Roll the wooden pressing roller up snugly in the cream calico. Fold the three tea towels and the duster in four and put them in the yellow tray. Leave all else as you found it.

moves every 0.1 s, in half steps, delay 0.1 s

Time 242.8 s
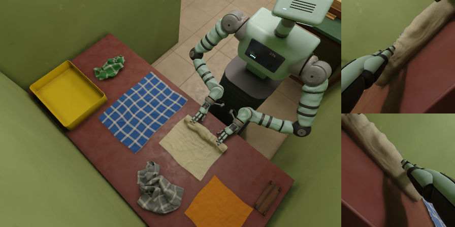C566 R551796373468589467439454435027t546587562i523623579m503630583e547758470 L585796340468589467561546565026t547413562i523378579m504370584e681752340

Ri500495505 L502502502i500505505m500502503
Li500505506
hold
Ri500496503 L500502500i499505506m500503503
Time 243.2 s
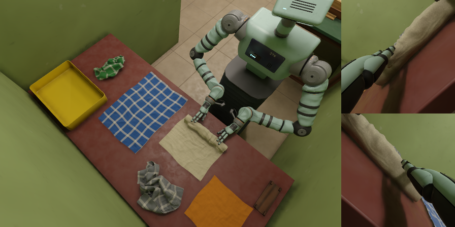C566 R551795373468589466439454436026t546587562i522621580m503629585e547758470 L586796341468588466561547564026t547413562i523378579m504370584e681752340

Ri500496503 Li499506506
Ri500496503 Li499506507
Ri500496502
Lm499503504
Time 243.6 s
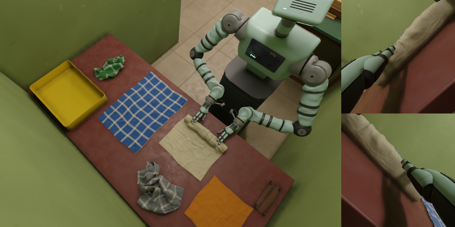C566 R551795373468588466439453436025t546587562i522621581m503629585e547758470 L586796341467588466561547564025t547413562i522379580m504370585e681752340

Li500506507
hold
Ri501497503m501499502 Li500507506m500504504
Li500506505
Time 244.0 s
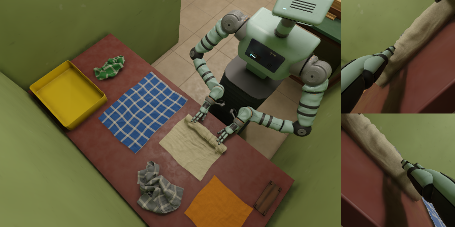C566 R551796373468589467439454435026t546587562i523621579m503630584e547758470 L586796341467588466561547564025t547413562i522379582m503370585e681752340

hold
Ri500497504m500498502 Li501504504m500504504
Ri500497505
Ri500496506 Li501503503
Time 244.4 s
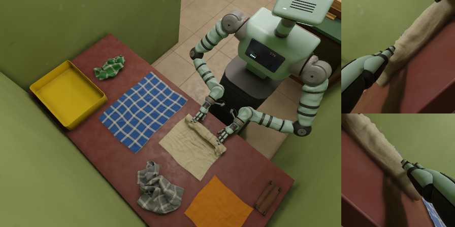C566 R551796373468589467439454435026t546587562i523621579m504630585e547758470 L586796341467588466561547564024t547413562i522382583m503370585e681752340

Ri499494507 Lm500505505
Ri499494508 Li501502502
Ri499493508m500498502 Lm500505505
Li500500501
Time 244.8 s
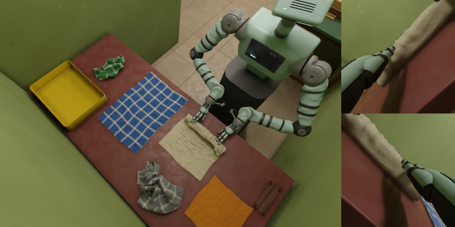C566 R551796373468589466439454435026t546587562i523622580m504629585e547758470 L586796341467588466561547564023t547413562i523383585m503371585e681752340

Li500498499
R498504498m500498502 L498500498i499497497m501504505
R495502495i499493507 L495500495i499497497
R491502493 L492500491i500498497
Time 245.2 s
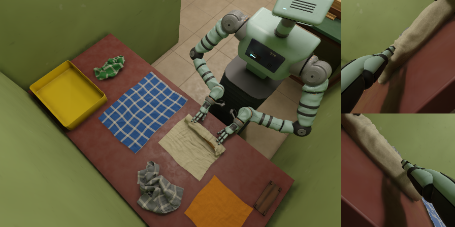C566 R551795373468588466439453436025t546587562i523621581m504629586e547758470 L586796340468589467561546564023t547413562i523382584m503373587e681752340

R488502490m500499501 L488498490m500501501
R488502488m500500501 L488498488
R488502490m500501499 L488498488m500499499
R488502490i501493507m500501499 L488500490
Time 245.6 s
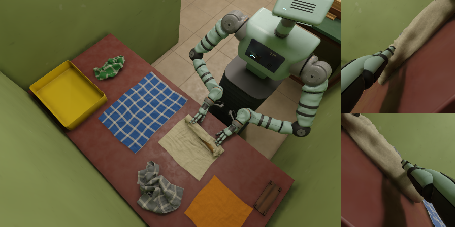C566 R549795370468589466439454436024t546587562i521621581m504627587e546757468 L583796338468589467561546565023t547413562i523380581m504374589e679751339

R488502488i501493507 L490500490m500499499
R490502488m500501499 L490498488m500499499
R490500488 L490498488m500498498
R490500488i501495505 L488498490
